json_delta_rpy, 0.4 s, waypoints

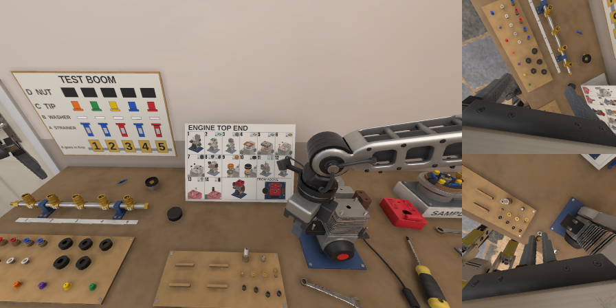R 347 -211 167, 0 1 -100, 56 -83 0, 12. L 410 362 312, 27 11 -96, 66 -75 10, 110. Base. Camera 128 -14 538, 82 -13 -55, -16 -99 0

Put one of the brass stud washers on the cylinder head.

{"right": {"position": {"x": 8.0, "y": -84.5, "z": 46.9}, "rotation": {"roll": -0.1, "pitch": -0.1, "yaw": -39.8}, "grip": 0.06}, "left": {"position": {"x": -0.1, "y": -0.1, "z": 0.0}}, "base": {"forward": -0.2, "left": 0.0, "turn_left": 0.0}}
